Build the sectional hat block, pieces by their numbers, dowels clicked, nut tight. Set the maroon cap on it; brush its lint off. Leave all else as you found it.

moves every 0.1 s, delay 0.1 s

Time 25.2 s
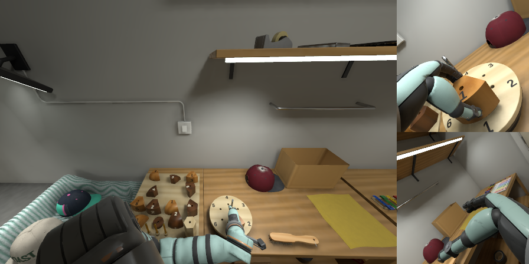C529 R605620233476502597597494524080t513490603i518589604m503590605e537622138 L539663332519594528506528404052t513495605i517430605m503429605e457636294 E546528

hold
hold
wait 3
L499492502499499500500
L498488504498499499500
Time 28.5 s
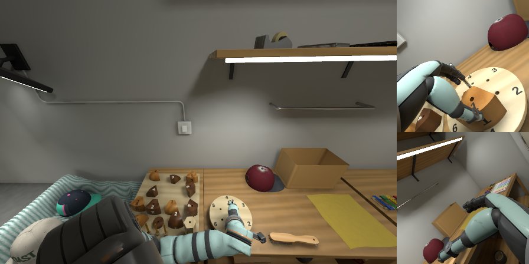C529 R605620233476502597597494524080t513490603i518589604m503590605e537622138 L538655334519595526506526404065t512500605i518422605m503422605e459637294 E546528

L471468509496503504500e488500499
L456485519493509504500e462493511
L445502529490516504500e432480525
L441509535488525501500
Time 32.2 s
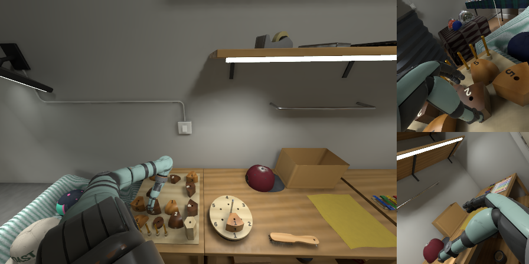C529 R605619233476502597597494524080t513490603i518589604m503590605e538622138 L438667359470596501504500600067t512501604i518421605m503420605e420597327 E546528

L502517499
L501513500
L501507500
hold
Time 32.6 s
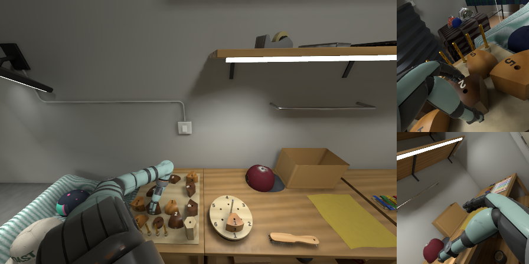C529 R605619233476502597597494524080t513490603i518589604m503590605e538622138 L439674359471596501502500600067t512501604i518421605m503420605e423603325 E546528

hold
Lt500497500i500503500m500503500
Lt500495500i500505500m500505500
Lm500505500
Lt500495500i500505500m500505500
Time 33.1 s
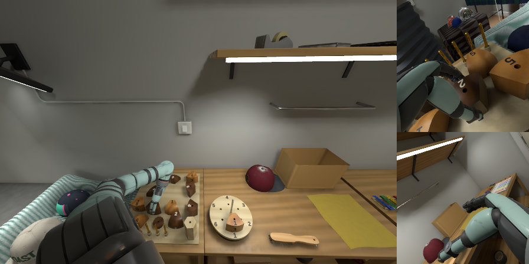C529 R605619233476502597597494525080t513490603i518589604m503590605e538622138 L439674359470596501503500600061t512498605i518425605m503424605e423603325 E546528

Lt500495500i500505500m500505500
Lt500495500i500505500m500505500
Lt500496500i500505500m500505500
Lt500501500i500499500m500505500
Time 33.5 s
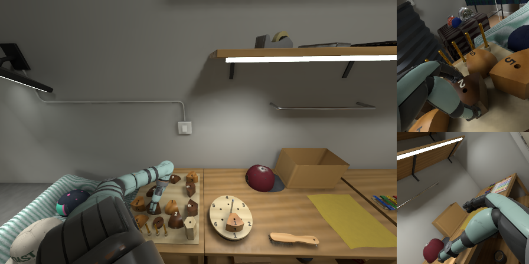C529 R605619233476502597597494524080t513490603i518589604m503590605e538622138 L439674359471596501503500600052t512494604i518429605m503429605e423603325 E546528

Lt501494500i500503500m500501500
Lt501487499i500507499m500502499
Lt501480498i500511499m500504499
Lt501482498
Lt501482498i500512499m500507499
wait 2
L500485499
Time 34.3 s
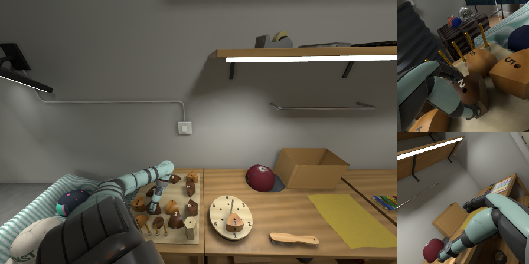C529 R605619233476502597597494524080t513490603i518589604m503590605e538622138 L439675359471596501503500600049t513492604i518430605m503430605e423603325 E546528

L501471499
L502462500
L507457501500498500500
L527461505500492500500
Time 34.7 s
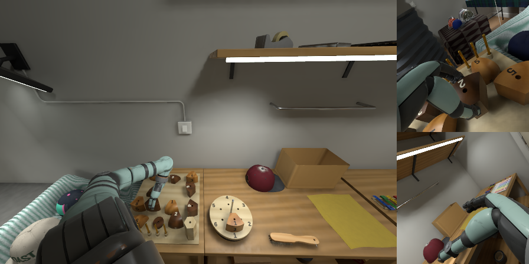C529 R605619233476502597597494525080t513490603i518589604m503590605e538622138 L439664359471596501503499600049t513492604i518430605m503430605e419595327 E546528

L547468508500486500500
L558474507500484500500
L562478503499484500500e529501518
L563479498499484500500
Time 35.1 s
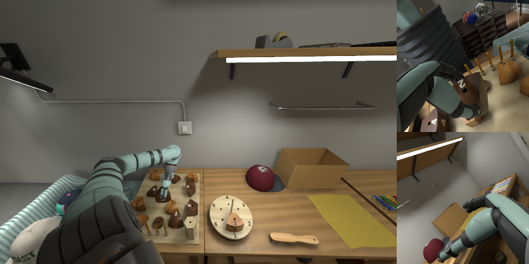C529 R605619233476502597597494524080t513490603i518589604m503590605e538622138 L457651361471596497486499599049t513492604i518430605m503430605e425587335 E546528

L562479493500484499500
L561479488500484499500
L560480483500484500500
L558480478500484500500
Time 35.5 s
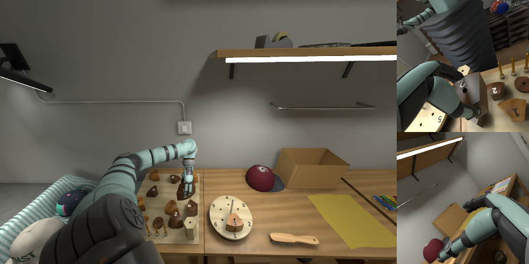C529 R605620233476502597597494524080t513490603i518589604m503590605e537622138 L484642358472595489462499593049t513492604i518430605m503430605e436588341 E546528

L557479475500483499500
L557479475500482499500
L557480478500482499500e524510503
L560483482500482499500
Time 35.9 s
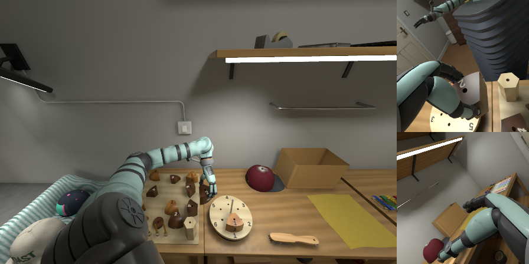C529 R605620233476502597597494524080t513490603i518589604m503590605e537622138 L509634348475595483440499580049t513492604i518430605m503430605e445589343 E546528

R500499499 L562487486500482499500
L563492489500482499500
L561500490500482499500
L545520491500487498500
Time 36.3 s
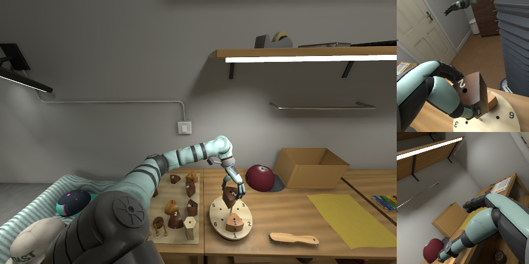C529 R605620232476502597597494524080t513490603i518589604m503590605e537622138 L536629341480595477421499562049t513492604i518430605m503430605e460593344 E546528

L527538494501492499500
L512538497501496499500
L502530499
L499516500
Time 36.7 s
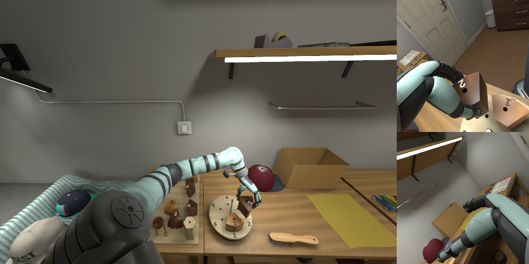C529 R605620233476502597597494524080t513490603i518589604m503590605e537622138 L550642339484595475414499551049t513492604i518430605m503430605e470601340 E546528

hold
hold
hold
hold
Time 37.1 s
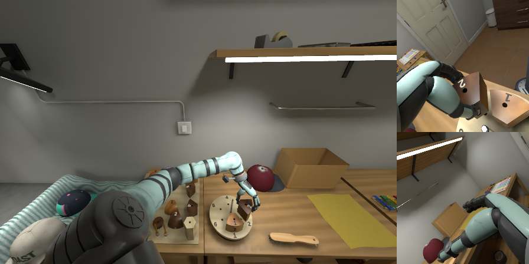C529 R605620233476502597597494525080t513490603i518589604m503590605e537622138 L551647339485596475414499550049t513492604i518430605m503430605e471603339 E546528

hold
L498498500
hold
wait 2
L499507499
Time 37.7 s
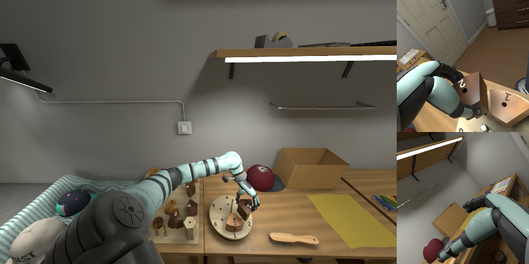C529 R605620232476502597597494525080t513490603i518589604m503590605e537622138 L550647339485596475414500550049t513492604i518430605m503430605e470603339 E546528

L499517500
L499525500
L498528500
L498523500
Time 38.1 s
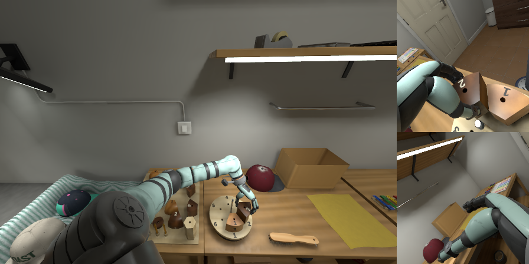C529 R605620233476502597597494524080t513490603i518589604m503590605e537622138 L550654339485596475414500550049t513492604i518430605m503430605e472606337 E546528

L498515500
L499507500
hold
hold
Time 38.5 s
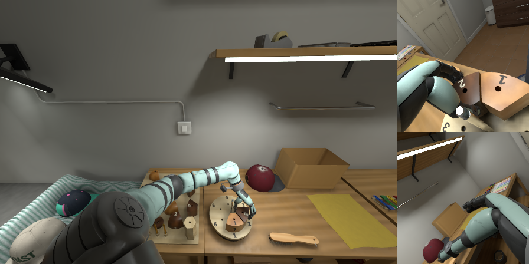C529 R605620232476502597597494524080t513490603i518589604m503590605e537622138 L550663340485596475414500550049t513492604i518430605m503430605e473609334 E546528

L499500500501499500500
L499503500t500487499i499509499m501505499
Lt500495500i500503500m500502500
Lt500501500i500499500m500499500
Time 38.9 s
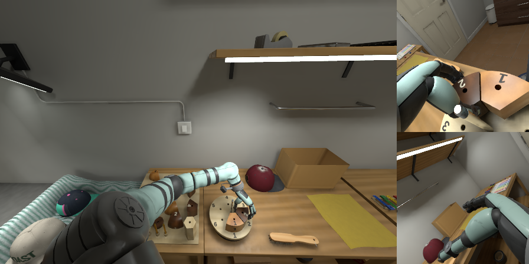C529 R605620233476502597597494525080t513490603i518589604m503590605e537622138 L550664340485596476413499550049t513492604i518430605m503430605e473610334 E546528

Lt500501500i500498500
Lt500502500i500498500m500498500
Lt500502500i500498500m500497500
Lt500504500i500495500m500495500
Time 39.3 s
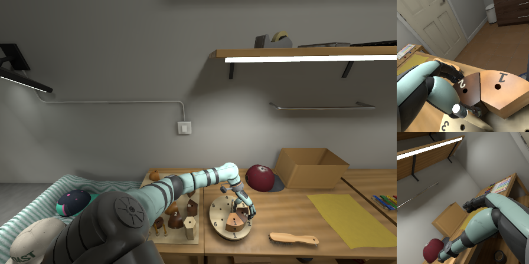C529 R605620233476502597597494525080t513490603i518589604m503590605e537622138 L550664340485596476413499550054t512495604i518428605m503428605e473610334 E546528

hold
hold
Lt500501500
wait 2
L499486499
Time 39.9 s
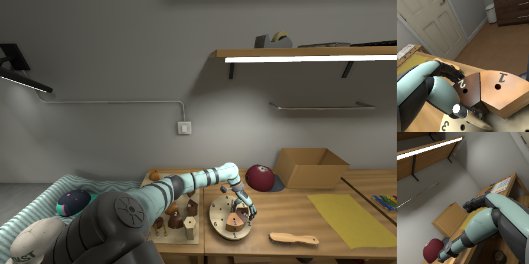C529 R605620233476502597597494524080t513490603i518589604m503590605e537622138 L550664340485596476413499550062t512498604i518423605m503424605e473610334 E546528

L499473499
L499464500
L498459500t501502500i500497500m500497500
L491458502500497499500
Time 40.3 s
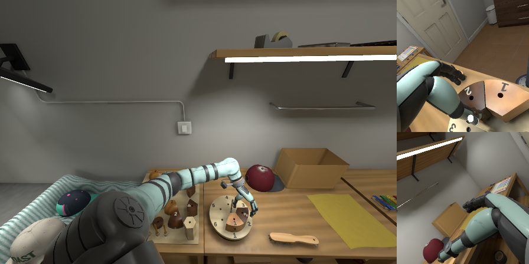C529 R605620233476502597597494525080t513490603i518589604m503590605e537622138 L549654340485596476413499550062t512499604i518423605m503424605e470606337 E546528

L482461507500493499500m500497500
L465475518500486499500t500503500e456490503
L451490528501479498500e442495495
L447502535501476498500e442496490
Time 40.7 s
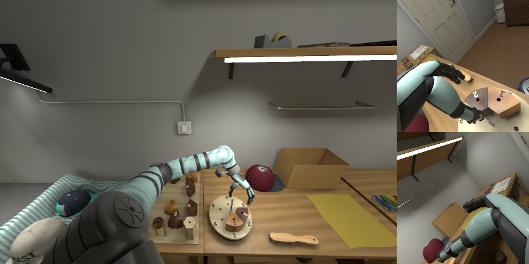C529 R605620233476502597597494525080t513490603i518589604m503590605e537622138 L541639344490596475408500539066t513500604i518421605m503421605e457600341 E546528

L449509537501476498500e449497487
L450513535502477499500e454497484
L449516532503478500500e458497481
L447517529503479500500
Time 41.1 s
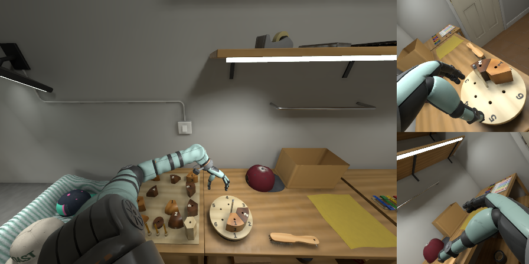C529 R605619232476502597597494525080t513490603i518589604m503590605e538622138 L519642360502597476400503503068t513501605i518421605m503420605e434598335 E546528

L445517525503479499500
L444517521503479500500
L442517517503480500500
L441517513502479500500
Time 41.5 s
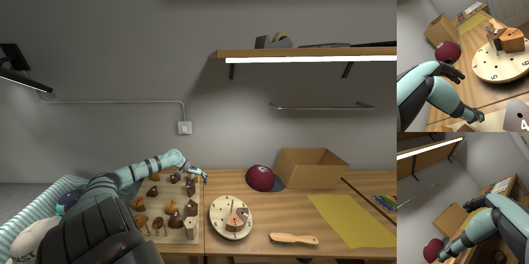C529 R605620233476502597597494525080t513490603i518589604m503590605e537622138 L495650372510598482405504470068t513501605i518421605m503420605e417597325 E546528

L441517510502478501500
L442517506503478501500
L445516502503479501500
L457512499502483501500
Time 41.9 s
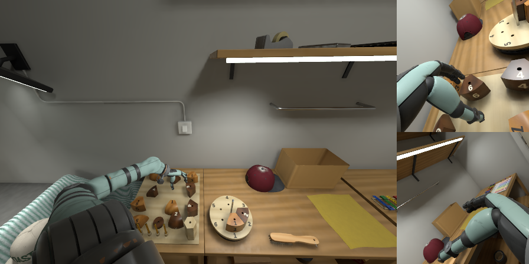C529 R605620233476502597597494525080t513490603i518589604m503590605e538622138 L469658377515598490419506441068t513501605i518421605m503420605e405596312 E546528

L471508498501488501500
L486504499501494501500
L497501500
hold
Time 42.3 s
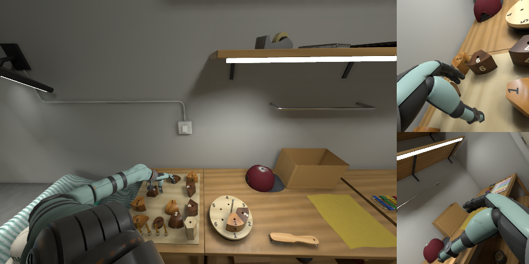C529 R605620233476502597597494524080t513490603i518589604m503590605e538622138 L455662378516599495432507427068t513501605i518421605m503420605e400596304 E546528

hold
hold
hold
L502499500
L503499500
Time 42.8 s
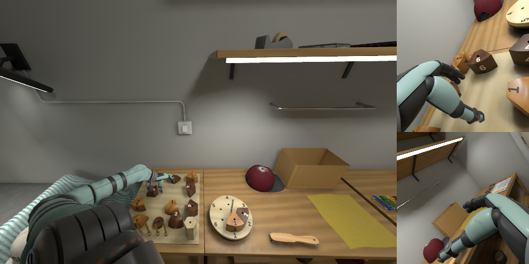C529 R605620233476502597597494524080t513490603i518589604m503590605e538622138 L455662377515599495432507427068t513501605i518421605m503420605e400596304 E546528

L502499500500499500500
hold
hold
B500500499
B502499493
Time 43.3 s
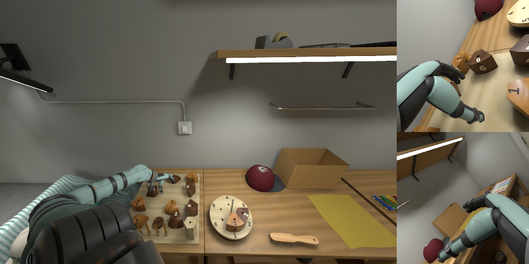C529 R605620233476502597597494524080t513490603i518589604m503590605e538622138 L455663378515599495432507427068t513501605i518421605m503420605e400596304 E546528

B505497481
B509495467
B513493455
B516491445
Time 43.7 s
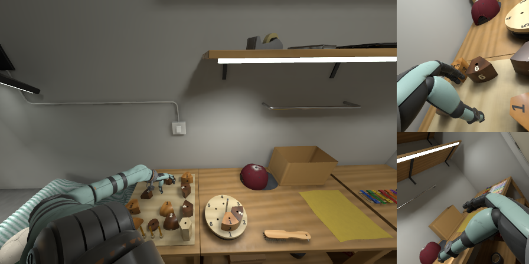C529 R606619233476502597597493524080t513490603i518589604m503590605e539622139 L456663378516599495432507427068t513501605i518421605m503420605e401596304 E546528

B517489437
B519488431
B520488428
B519488428
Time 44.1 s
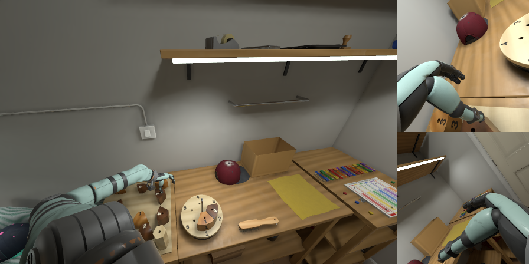C529 R605620232476502597597494525080t513490603i518589604m503590605e538622138 L455663377515599495432507427068t513501605i518421605m503420605e400596303 E546528

B518488431
B518489436
B516491443
L501498499 B513492453
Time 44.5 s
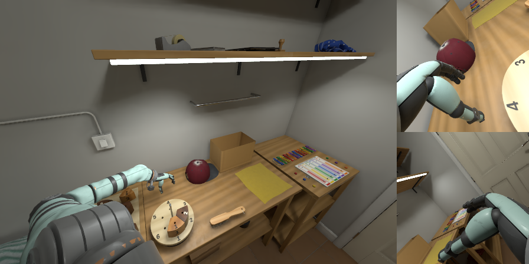C529 R605620233476502597597494525080t513490603i518589604m503590605e538622138 L455663377515599495432507427068t513501605i518421605m503420605e400596304 E546528

B509494465
B506497478
B503499491
hold
